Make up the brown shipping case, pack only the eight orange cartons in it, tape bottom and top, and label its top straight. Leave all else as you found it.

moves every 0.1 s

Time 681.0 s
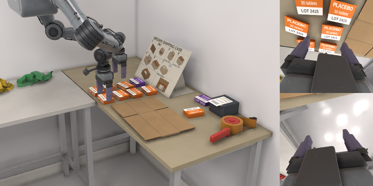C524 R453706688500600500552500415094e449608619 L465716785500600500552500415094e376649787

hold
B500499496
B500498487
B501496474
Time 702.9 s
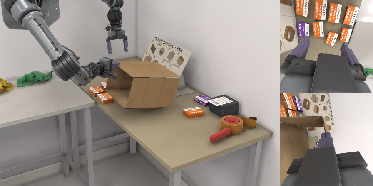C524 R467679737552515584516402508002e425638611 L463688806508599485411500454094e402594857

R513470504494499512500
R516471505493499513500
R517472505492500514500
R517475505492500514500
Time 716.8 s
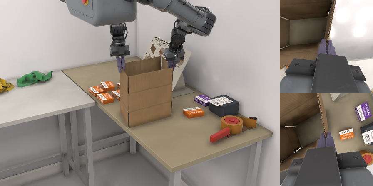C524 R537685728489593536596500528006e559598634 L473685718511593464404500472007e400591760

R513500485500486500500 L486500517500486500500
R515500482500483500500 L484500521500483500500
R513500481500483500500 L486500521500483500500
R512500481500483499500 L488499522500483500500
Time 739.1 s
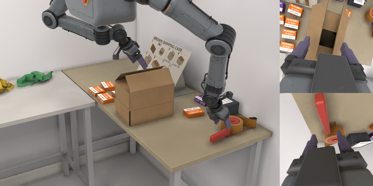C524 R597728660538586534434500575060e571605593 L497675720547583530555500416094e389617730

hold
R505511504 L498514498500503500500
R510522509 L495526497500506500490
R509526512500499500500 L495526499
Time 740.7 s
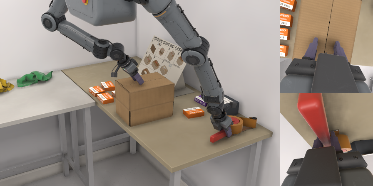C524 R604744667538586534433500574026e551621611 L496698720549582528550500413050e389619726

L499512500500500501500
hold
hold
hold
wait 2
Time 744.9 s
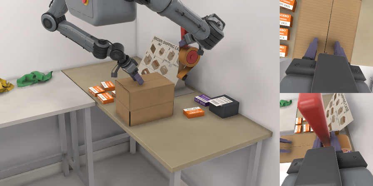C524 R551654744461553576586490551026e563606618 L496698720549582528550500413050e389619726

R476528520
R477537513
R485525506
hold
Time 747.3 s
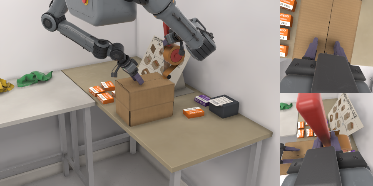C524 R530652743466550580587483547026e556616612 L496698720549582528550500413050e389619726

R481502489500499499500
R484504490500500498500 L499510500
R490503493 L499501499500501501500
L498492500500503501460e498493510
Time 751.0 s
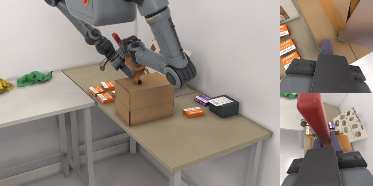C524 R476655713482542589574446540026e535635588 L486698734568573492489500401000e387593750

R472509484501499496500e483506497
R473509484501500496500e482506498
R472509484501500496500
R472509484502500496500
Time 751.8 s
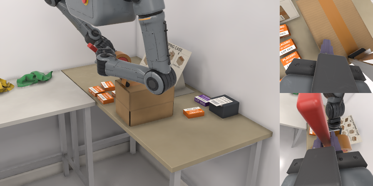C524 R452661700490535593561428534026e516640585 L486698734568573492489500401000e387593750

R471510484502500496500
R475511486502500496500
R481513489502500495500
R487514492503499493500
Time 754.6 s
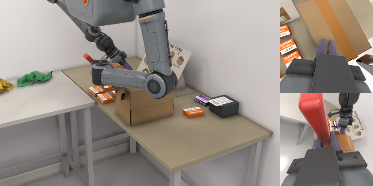C524 R452667681489537592563431535026e519638572 L487692733567574492489500401019e386589753

R522483455503500495500 L509487478495512492540
R523485457503500495500 L510490472494514491540
R525487461503499495500e526479468 L511491470493515491540
R529493468502498494500e529477474 L512491469493516490532
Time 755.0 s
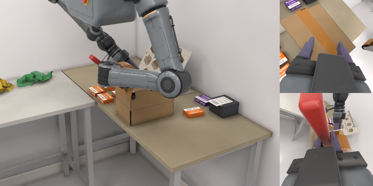C524 R463661662491534593558426533026e530630555 L491687721572564472468494405077e387590753

R533499477499498492500e530476479 L511492469494515490500
R537507485496496489500 L510492468494515491500
R541514492493493487500 L510491469493515491500
R545519499491493486500 L510491470493515491500
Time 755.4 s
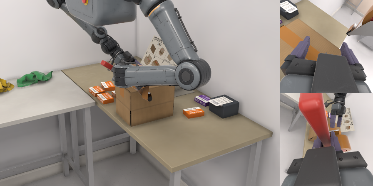C524 R479664655490542590544420542026e544619549 L496683707571549450446492416094e391597751

R547521503491493486500 L510491469494515491500
R548523504491493486500 L509491469494515491500
R549523504491493486500e528478507 L509491470493515491500
R548523504492493486500e525479509 L508491470493515491500
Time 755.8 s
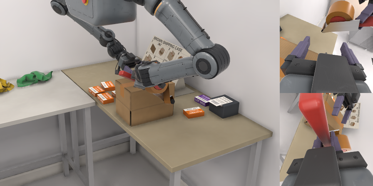C524 R500674657490557582522421557026e558608550 L500679693563533430427493432094e398605750

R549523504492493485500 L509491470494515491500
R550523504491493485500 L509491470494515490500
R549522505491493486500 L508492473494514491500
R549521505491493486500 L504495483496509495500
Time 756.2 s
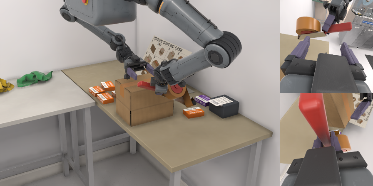C524 R522685659495569572499428569026e566600554 L504675680549517415413500450094e410613748

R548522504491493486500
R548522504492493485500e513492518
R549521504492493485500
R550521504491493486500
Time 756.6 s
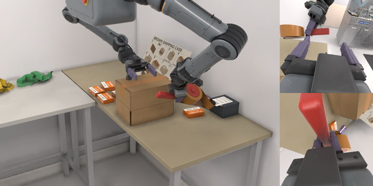C524 R543695661503579561476441577026e572596562 L505674679547516413412500452094e411614748

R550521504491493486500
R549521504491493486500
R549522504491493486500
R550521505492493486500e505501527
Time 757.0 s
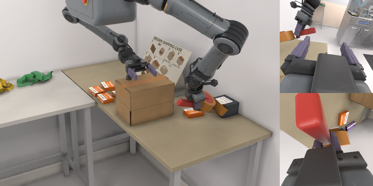C524 R566705663514586550457460581026e575596572 L505674679547516413412500452094e411614748

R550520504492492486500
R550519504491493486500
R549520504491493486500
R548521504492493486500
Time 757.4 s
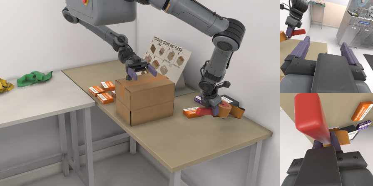C524 R588715665527588540441482579026e575598585 L505674679547516413412500452094e411614748

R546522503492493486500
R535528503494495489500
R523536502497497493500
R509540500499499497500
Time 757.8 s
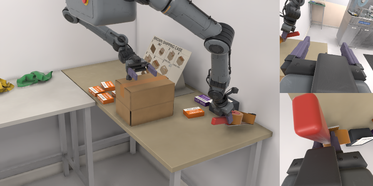C524 R603726667537587534434499575026e569607599 L505674679547516413412500452094e411614748

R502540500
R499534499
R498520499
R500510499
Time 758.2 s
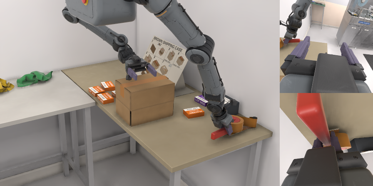C524 R605742667539585535433500575026e555619609 L504674679547516413412500452094e411614748

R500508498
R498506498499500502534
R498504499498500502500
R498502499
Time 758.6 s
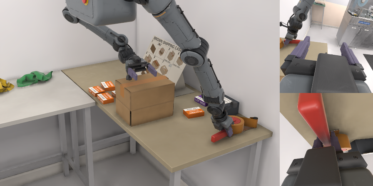C524 R605744667539585535433500575026e550621611 L505674679547516413412500452094e411614748

hold
hold
hold
hold
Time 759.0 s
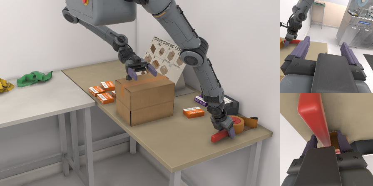C524 R605744667538586534433500575060e550621612 L505674679547516413412500452094e411614748

hold
hold
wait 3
R497492497
R494483494
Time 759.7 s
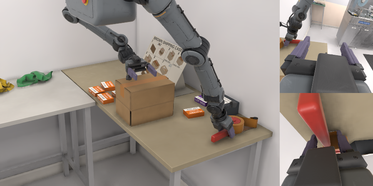C524 R604744667538586534433500575060e554619609 L504674679547516413412500452094e411614748

R495478492
R491475493e530475476
R488474492501502502500e526475475
R487482487504509508500e517483474
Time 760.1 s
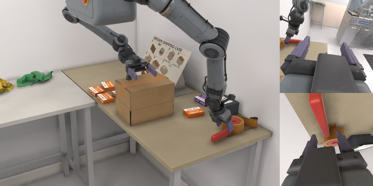C524 R600732663538586533435500576060e568608597 L505674679547516413412500452094e411614748

R484491486507515514500
R484494487509517516500
R484493487509517516500
R484493486508518516500
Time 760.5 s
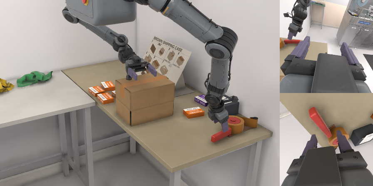C524 R593728657526590536458477588060e571605585 L505674679547516413412500452094e411614748

R484493486508518516500
R485493487509517516500
R484493486509518516500
R484493487508518516500
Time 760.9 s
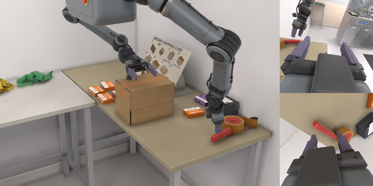C524 R586725650515590542492459591060e570604573 L505674679547516413412500452094e411614748

R484493487508517516500
R485493487509517516500
R485492487509518516500
R485492488509518516500
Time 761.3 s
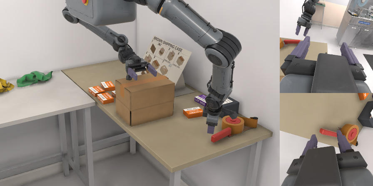C524 R579722645505586550528450582060e567604561 L505674679547516413412500452094e411614748

R485492488509517516500
R485492487508517516500
R486492487508518516500
R486493487509518516500
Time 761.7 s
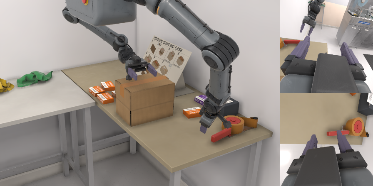C524 R573718639500580560561452564060e563603551 L505674679547516413412500452094e411614748

R486493487509517516500e490497482
R486493487509517516500e491497484
R487493488508517516460
R487495487506516518460
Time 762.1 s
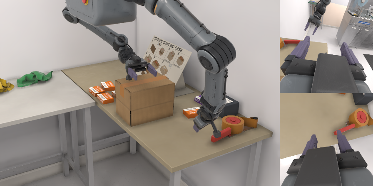C524 R567715633498571570585464538060e558602543 L505674679547516413412500452094e411614748

R489495489504515519460
R489497490501512521500
R489498491499510523460
R491498492498510523460
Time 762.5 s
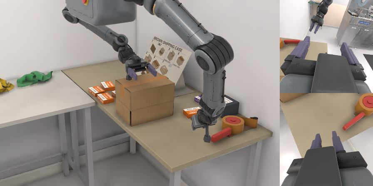C524 R562713628490568573598494519027e556600539 L505674679547516413412500452094e411614748

R491498491498510523473
R490498491499510523500
R490498492499510523500
R490498492498510524500
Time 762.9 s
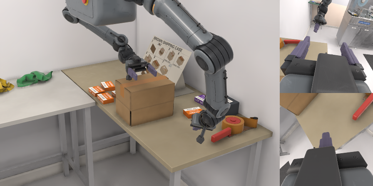C524 R557712624478564573596530503000e555600538 L505674679547516413412500452094e411614748

R491497492498510524500
R491497492499509523500
R490498492499509523500
R491498492499510523500
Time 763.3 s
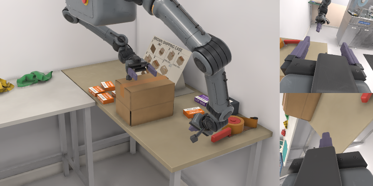C524 R553711621467556576578562488000e554602538 L505674679547516413412500452094e411614748

R492498492498510523500
R492497492498510523500
R491497492499510523500
R491497492499510523500
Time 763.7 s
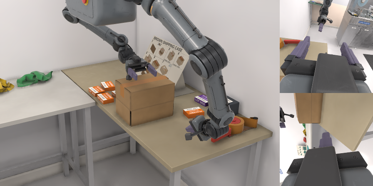C524 R550710617461545580548584476000e551604538 L505674679547516413412500452094e411614748

R492497492498510523500
R493497492499510523500
R493498492499510523500
R492498493499510523500
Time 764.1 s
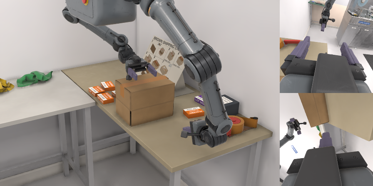C524 R546709613460533585511594468000e547608537 L505674679547516413412500452094e411614748

R494497493499509521500
R496498496499505512500
hold
R500500500500500500500
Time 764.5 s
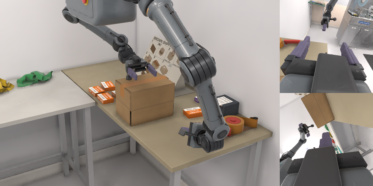C524 R544708612461527588489594467000e544610537 L505674679547516413412500452094e411614748

hold
B500501500
B502507500
B505516500
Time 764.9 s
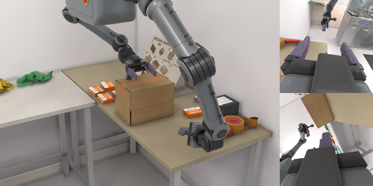C524 R544708613461527588490594467000e543610538 L504674680547516413412500452094e411614749

B509527500
B513537500
B516545501
B518551501
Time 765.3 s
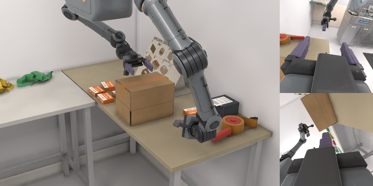C524 R539708631461527588490594467000e539610554 L500674699547516413412500452094e407614765

B519556500
B520560500
B521561500
B521560501
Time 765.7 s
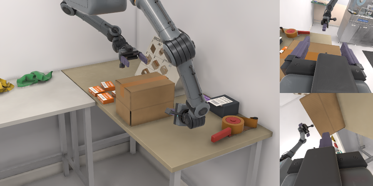C524 R532708659461527588490594467000e533610581 L493674727547516413412500452094e400614792

B520557501
B518553500
B516546500
B513538500
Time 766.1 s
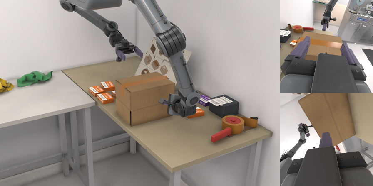C524 R527708683461527588490594467000e527610606 L487674750547516413412500452094e394614817

B510529500
B507520500
B503510500
hold
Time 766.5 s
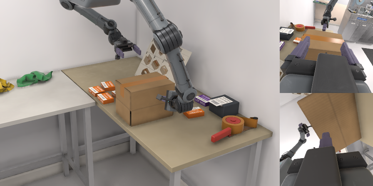C524 R525708691461527588490594467000e524610615 L485674758547516413412500452094e391614827

hold
hold
hold
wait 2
R500501500 L500501500
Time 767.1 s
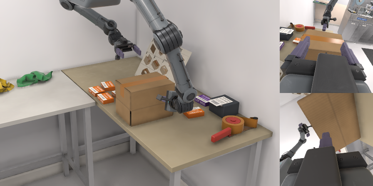C524 R525708690461527588490594467000e524610615 L485674757547516413412500452094e391614826

R500507500e500507500 L500507500e500507500
R500515500e500515499 L500515500e500515500
R500520500e500520499 L500520500e500520500
R500520500e500520499 L500520500e500520500
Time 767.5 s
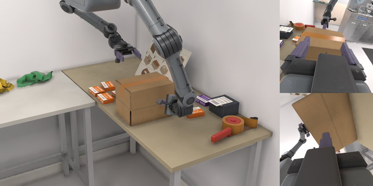C524 R525714690461527588490594467000e524616615 L485680757547516413412500452094e391620826

R500516500e500516499 L500516500e499517500
R500508500e500508499 L500508500e499509500
hold
hold
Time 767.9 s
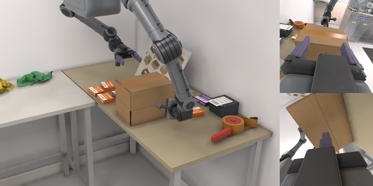C524 R525718690461527588490594467000e524620615 L485685757547516413412500452094e391625826

hold
hold
R494501515500498500500 L501520497
R489501527500497500500 L502540495500499500500
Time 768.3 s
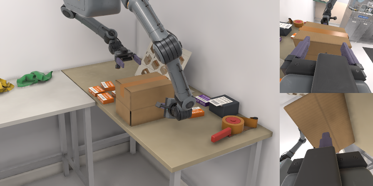C524 R523718694459527587490594467000e525621616 L485691756548516413412500452094e393626825

R492500521 L503547494
L502547494500499500500
L503547493500498500500
R500500501 L503543492
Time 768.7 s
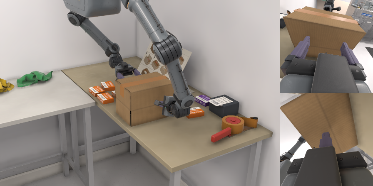C524 R522718697459527587491594466000e525622617 L486709754549515414413500450094e403636817

R494500511 L507526486
R489500519 L511509481
R489501518 L510501483
R493501512 L507500488
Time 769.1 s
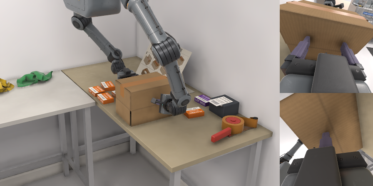C524 R518719704459527587491594467000e523624618 L490716746550515414413500450094e410640811

R495500509 L505500491
R496500507 L504500493
R497500506 L503500494
R497499506 L503499494
R497496506 L503496494
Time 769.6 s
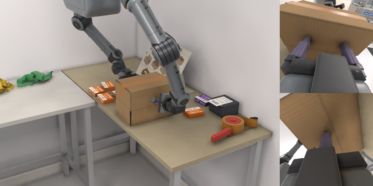C524 R517719705459527587491594466000e523625619 L491716745550515415414500450094e410640811

R497491506 L503491494
R496485506501500501500 L503485494
R496482506 L502482494
R496487506 L502487494
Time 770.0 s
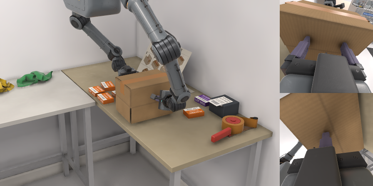C524 R517713705458528587491594466000e523621615 L491711745550516415414500450094e406639813

hold
hold
R497498506 L503498494
L503497494
R497494506 L503493494501500496500
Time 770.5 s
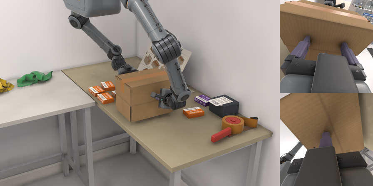C524 R517712705458527587491594466000e523621614 L491710745550516415414500449094e405639813

R496489506 L503489494503500492500
R496484505 L503484494505501489500
R496480506 L503480494506501486500
R497480506 L502480494507500484500
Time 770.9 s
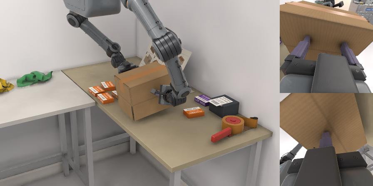C524 R517706705458528587491594466000e524616611 L492704745552514416415517451094e402637815

R496481506 L502482493507500483500
R496484506 L502484494507501482500
R496486506 L503486494508501482500
R496489506 L502488493508501482500
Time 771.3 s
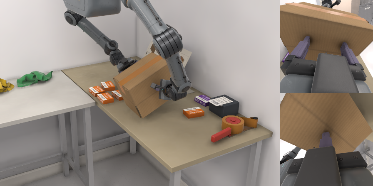C524 R517700705458528587491594466000e524612607 L491698745554510417421541454094e398634817

R496490505 L502490493508501482500
R496493505 L503493493508501482500
R496495506 L503496494508501482500
R496497506501499501500 L502497494508502483500
